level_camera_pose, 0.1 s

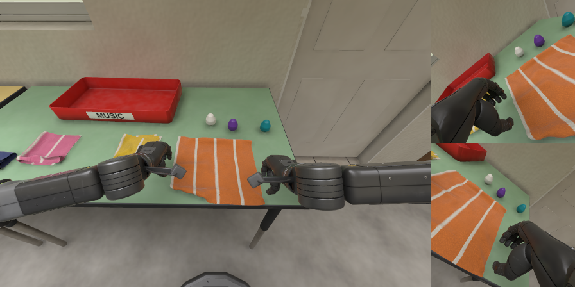R 153 457 266, -5 100 5, 1 -5 100, 41, tips 14 19 124, 21 75 126, 4 75 125, -13 75 122, -28 77 109. L -157 454 325, 3 97 22, -1 22 -97, 41, tips 15 -19 124, 21 -75 125, 4 -75 125, -13 -75 122, -28 -78 109. Base. Head 0 40. Camera 511, 0 74 68, 100 0 0
R538614317495600505501495600041t500500500i500500500m500500500r500500500l500500500 L461614331503597522499522403041t500500500i500500500m500500500r500500500l500500500 B500500500 E500500

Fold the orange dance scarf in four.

R537611324495600505501495600041 L462611333505598517499517401041i500501500m500501500r500501500l500501500
